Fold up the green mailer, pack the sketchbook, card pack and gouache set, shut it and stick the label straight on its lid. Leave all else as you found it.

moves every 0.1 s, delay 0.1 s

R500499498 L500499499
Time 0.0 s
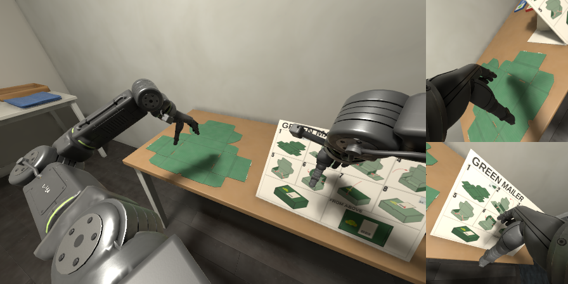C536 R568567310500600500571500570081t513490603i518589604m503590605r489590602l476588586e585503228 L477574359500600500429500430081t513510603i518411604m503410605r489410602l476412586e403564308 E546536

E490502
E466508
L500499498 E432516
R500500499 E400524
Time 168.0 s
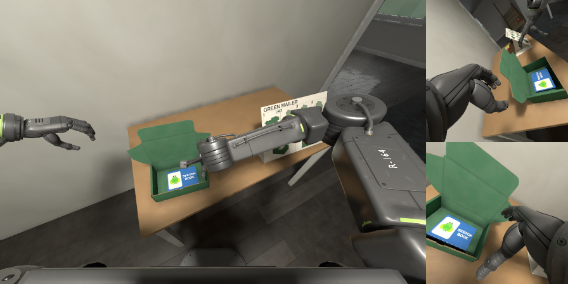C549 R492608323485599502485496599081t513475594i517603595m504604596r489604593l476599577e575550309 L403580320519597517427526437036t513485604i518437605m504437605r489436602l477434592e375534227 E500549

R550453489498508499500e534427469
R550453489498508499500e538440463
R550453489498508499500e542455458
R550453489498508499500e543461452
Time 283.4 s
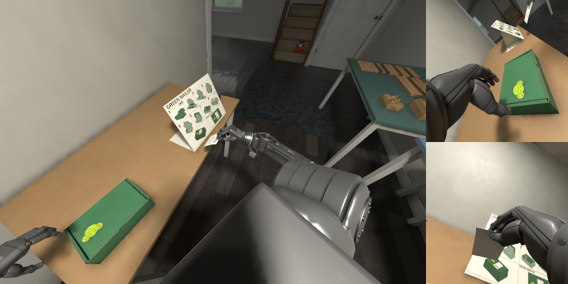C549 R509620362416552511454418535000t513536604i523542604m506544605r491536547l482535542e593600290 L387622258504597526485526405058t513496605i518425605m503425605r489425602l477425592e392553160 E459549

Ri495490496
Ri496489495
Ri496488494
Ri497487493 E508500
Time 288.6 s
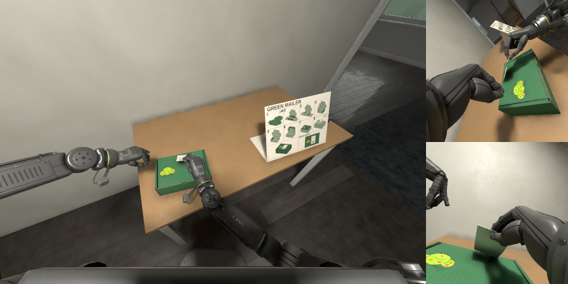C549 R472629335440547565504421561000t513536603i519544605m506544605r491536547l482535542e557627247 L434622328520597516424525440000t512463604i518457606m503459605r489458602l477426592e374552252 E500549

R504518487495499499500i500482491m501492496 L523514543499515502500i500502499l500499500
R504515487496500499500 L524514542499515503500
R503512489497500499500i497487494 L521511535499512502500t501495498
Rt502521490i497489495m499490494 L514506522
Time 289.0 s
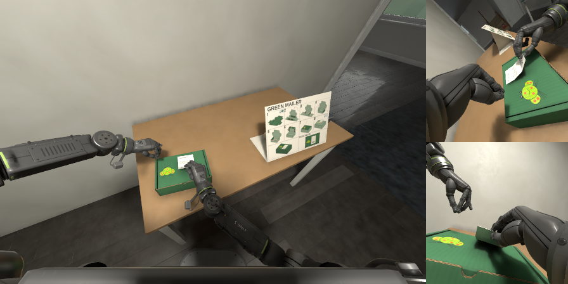C549 R473636330440552561503425566000t513536604i520542604m505544605r491536547l482535542e559628243 L441627342519598510414522453000t512466604i518459605m504459605r489458602l476425592e382555270 E500549

L506502509500503501500
R501500498i497488493m499489493 Lt501496499
Ri496490494m499490494
Ri496491495 L501499499501500500500
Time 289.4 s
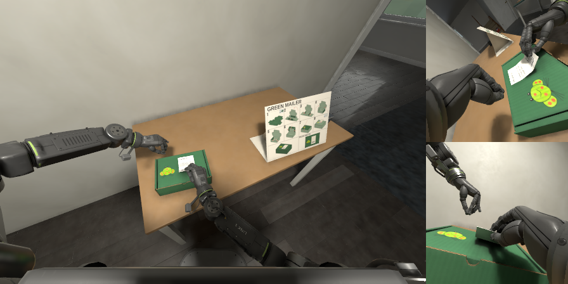C549 R474638329441553561502426567000t513536604i521542604m505544605r491536547l482535542e559628242 L444629347519598508411521459000t512466604i518459605m504459605r489458602l476425592e386557277 E500549

Lt500495498i501500500
Ri498488494m502491495
Ri497489495m503493496 Lt500496498
hold
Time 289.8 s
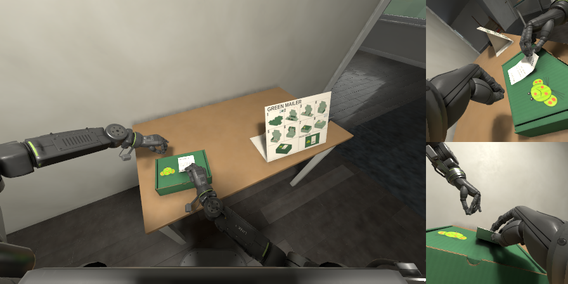C549 R474638329441553561502426567000t511536604i520543604m502544605r491536547l482535542e560628242 L444629348519598509411521459000t512466604i518459605m504459605r489458602l476425592e386557277 E500549

Ri498487494m501490495
Ri495491496 L501499499
Ri496491495m500488494
Rt504520490i499486492m499488493
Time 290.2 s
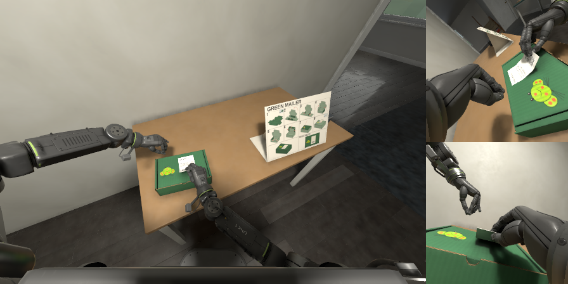C549 R474638329441553561502426567000t511536603i517543604m505545605r491536547l482535542e560628242 L444629348519598509411521459000t512466604i519459605m504459605r489458602l476425592e386557277 E500549

Ri497488493
Ri497489494m500489493
Rt505521490m503491495
Ri496493496
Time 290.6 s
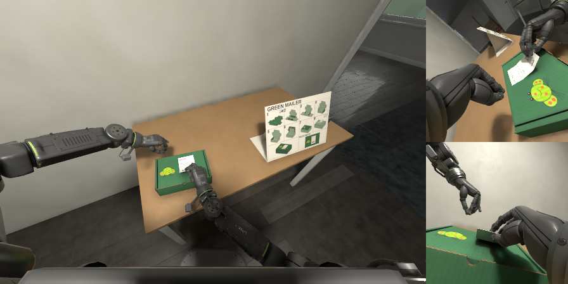C549 R474638329441553561502426567000t510535604i521541603m501544605r491536547l482535542e560628242 L444629348519598509411521459000t512466604i519459605m504459605r489458602l476425592e386557277 E500549

R500500499500501501500
R499500499499501502500m499489494 L501499499
R499500498499502502500i496490496
R499499498499502502500
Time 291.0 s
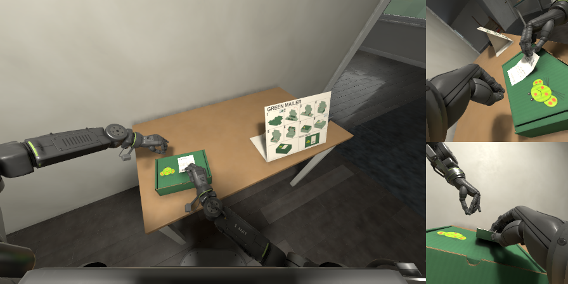C549 R474638329441553561503426567000t511536603i521542604m505545605r491536547l482535542e559628242 L444629348519598509411521459000t512466604i519459605m504459605r489458602l476425592e386557277 E500549

Rt506521490i496489495m501490495
Lt501496499
R501499499500500501500 Li499500500
Ri497488493
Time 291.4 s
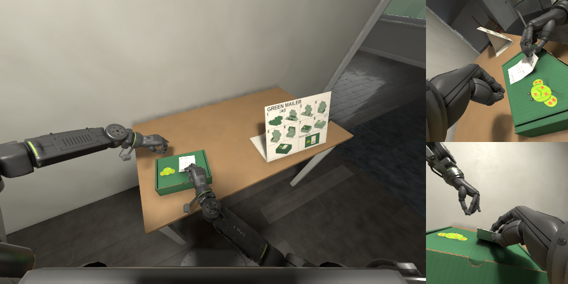C549 R473638329441552561506427568000t511536604i520542604m502544605r491536547l482535542e558628241 L444629348519598509411521459000t512466604i519459605m504459605r489458602l476425592e386557277 E500549

hold
Ri498487493m502490494
Ri501486493 Li500502499
R502499500501498500500 Lt500496499
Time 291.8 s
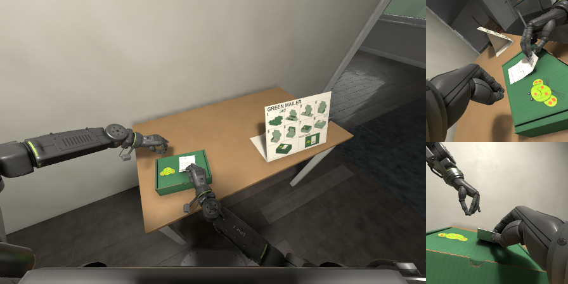C549 R473638329440552561506427568000t510536604i515543604m502544605r491536547l482535542e558628241 L444629348519598509411521459000t512465604i518458606m504459605r489458602l476425592e386557277 E500549

R501500500500497500500
R501500499500496500500
R501500499500495500500
R501499499500495500500 L501499499
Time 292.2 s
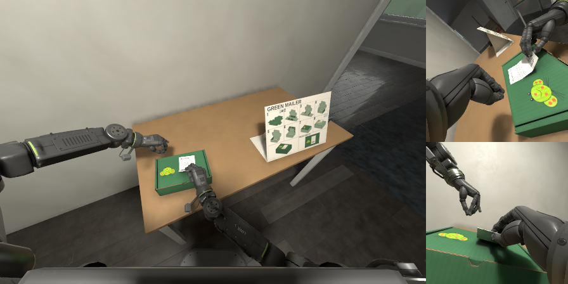C549 R473638329439552560504427568000t511536604i518543604m503544605r491536547l482535542e559628242 L444629348519598509411521459000t511466604i518460605m504459605r489458602l476425592e386557277 E500549

R502499500500496500500
hold
hold
hold
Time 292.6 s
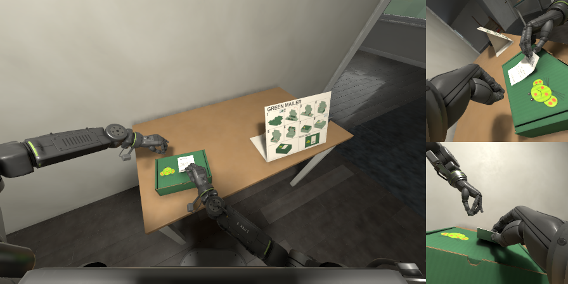C549 R473638329436552557501427568000t511536604i518543604m503544605r491536547l482535542e561627243 L444629348519598509411521459000t511466604i518460605m504459605r489458602l476425592e386557277 E500549

Li500499500
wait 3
Lt501496499
hold
hold
L518502497500502500500t500496498
R501499499500499500500 L535505496500504500500e511507514
R502499499t504521490i499487494 L549507494500505500500i501499500
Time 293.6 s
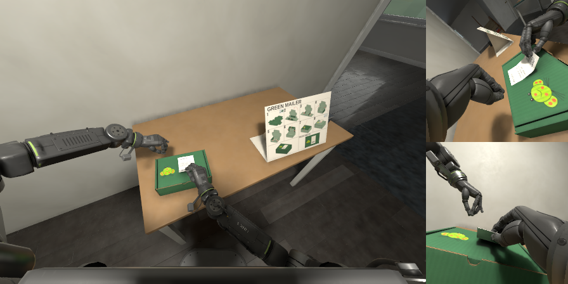C549 R473638329436552557501427568000t511536604i518543604m503544605r491536547l482535542e561627243 L445629347519598509411521459000t512466604i518459605m504459605r489458602l476425592e386557278 E500549

L550508494500505500500
R502500499500499500500 L542508495500505500500
Ri500486493 L530510496500504500500i500499500
R501499499501499500500 L520515497
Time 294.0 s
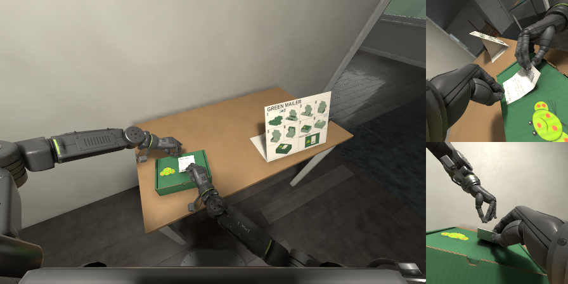C549 R473638329436552556500427568000t510536604i515543604m503544605r491536547l482535542e562627243 L461632346519598507409521465000t511466604i519460605m504459605r489458602l476425592e391560284 E500549

L514519497
R500499499i497488494 L508519498
L504516498
L501512499
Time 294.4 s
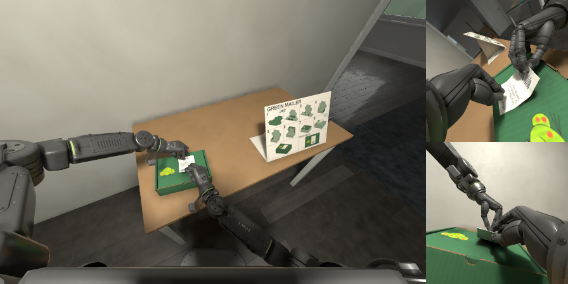C549 R474638329435552556499426568000t511535604i521542604m503544605r491536547l482535542e562627244 L466638345520598507408521467000t511466604i518460605m504459605r489458602l476425592e395564287 E500549

Rt504524487i494491495m501489494 L501510499
Rt504523489m501490495 L501508499
L501507499
Ri498488493 Lt501491497i500502499m500502499
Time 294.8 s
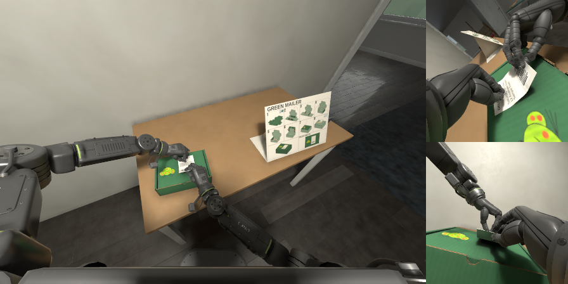C549 R473638329435552556499426568000t510536604i519542604m503544605r491536547l482535542e562627244 L467642345520598507408521466000t512466603i518459605m504459605r489458602l476425592e396567287 E500549

L501505499t503479490i499509495m500506497l501501500
Lt505469480i498516490m500510494l501502501
Lt505468480
Li497512492l500502500
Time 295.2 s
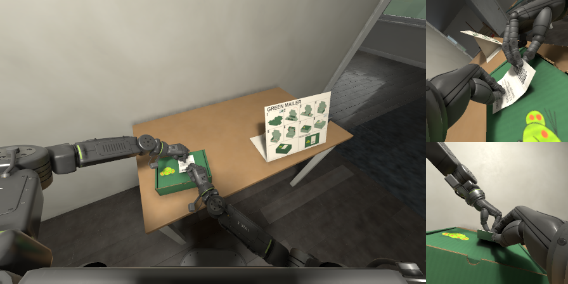C549 R473638329435552556499426568000t509536604i515542604m503544605r491536547l482535542e562627244 L467643346520598507408521467000t512460602i519463604m504459604r489458602l477426592e396567288 E500549

Rt507525487i500486493m501488493 Lt505472482i498513492m499509496l500501500
Rt507522489i501487493m501490494 Li499514492
Ri500488494 Lt506472482l500501500
Rt502512495i499494497m501495497
